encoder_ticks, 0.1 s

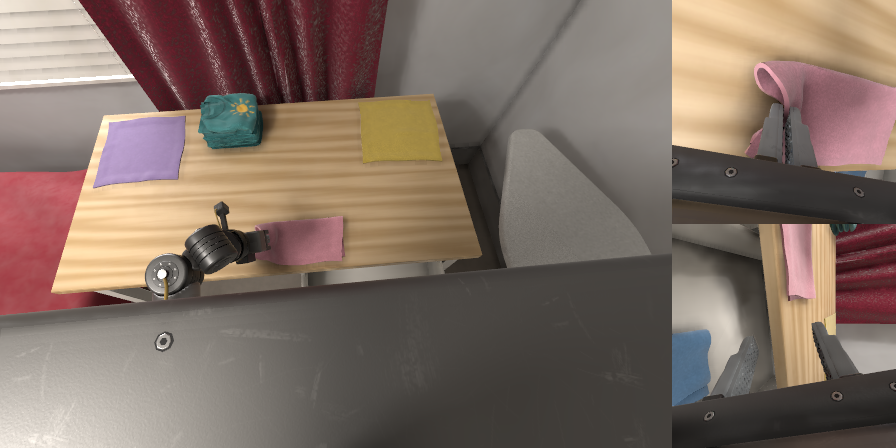R joints -10 21 -99 101 83 -10 -85, 213 -84 906, 89 22 -41, 39 13 91, 56. L joints -9 0 4 112 -60 -69 58, 398 158 898, 40 -27 -87, -6 -96 27, 5. Torso joints 944. Base. Camera 109 -6 1616, 40 -4 -91, -9 -100 0
1934,2291,926,3203,2995,1931,1079,56,1943,2049,2095,3323,1362,1264,2714,5,944,0,0,2048

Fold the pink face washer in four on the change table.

1934,2291,926,3202,2995,1930,1080,56,1936,1974,2169,3324,1366,1234,2607,4,944,0,0,2048
